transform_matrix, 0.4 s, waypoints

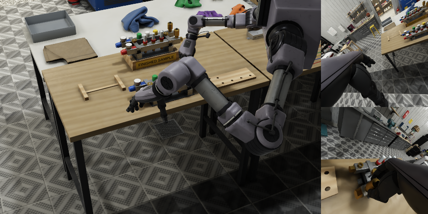R 384 -465 113, -1 0 -100, 34 94 -1, 24, tips 15 27 124, 22 66 125, 5 67 124, -11 40 61, -27 38 55. L 480 400 458, 0 0 -100, -82 57 0, 96, tips 15 12 123, 26 -105 124, 5 -106 125, -16 -106 122, -40 -102 103. Base. Camera 333 1490 1335, 8 -79 -61, -99 -10 -1
right matrix: -0.940 0.340 -0.008 0.384 0.340 0.940 -0.005 -0.465 0.006 -0.007 -1.000 0.113; gripper: 0.024; thumb: 0.015 0.027 0.124; index: 0.022 0.066 0.125; middle: 0.005 0.067 0.124; ring: -0.011 0.040 0.061; little: -0.027 0.038 0.055
left matrix: -0.573 -0.819 -0.002 0.480 -0.819 0.573 -0.004 0.400 0.004 -0.001 -1.000 0.458; gripper: 0.096; thumb: 0.015 0.012 0.123; index: 0.026 -0.105 0.124; middle: 0.005 -0.106 0.125; ring: -0.016 -0.106 0.122; little: -0.040 -0.102 0.103
base: 0.000 0.000 0.000

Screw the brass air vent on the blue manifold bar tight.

right matrix: -0.573 0.820 -0.006 0.384 0.820 0.573 0.000 -0.465 0.004 -0.005 -1.000 0.113; gripper: 0.011; thumb: 0.017 0.046 0.118; index: 0.021 0.057 0.123; middle: 0.005 0.057 0.121; ring: -0.011 0.041 0.057; little: -0.027 0.039 0.053
left matrix: -0.573 -0.820 -0.002 0.480 -0.820 0.573 -0.003 0.400 0.004 0.000 -1.000 0.458
